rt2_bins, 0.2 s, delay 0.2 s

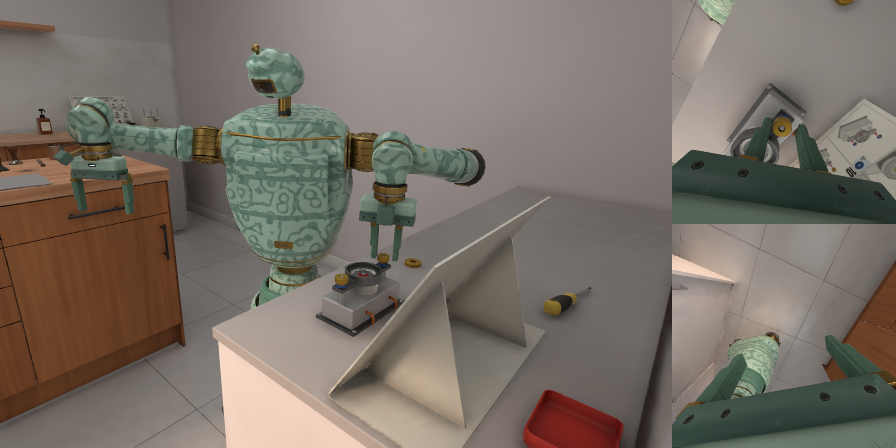R 431 -372 153, 0 0 -100, 0 -100 0, 110. L 506 301 110, 0 -1 -100, 16 99 -1, 34. Base. Camera 1318 274 447, -94 -9 -32, -10 99 2

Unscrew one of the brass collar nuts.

0 128 128 128 128 128 128 0 129 128 128 128 128 37 176 128 128 128
